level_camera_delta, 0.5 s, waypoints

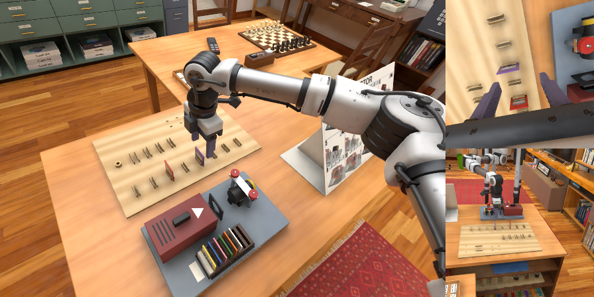R -17 463 422, 1 100 -1, 58 -1 -81, 66. Base. Camera 578, 7 75 66, 100 -9 0

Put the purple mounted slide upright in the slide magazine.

R492532524501500500500 B500500500
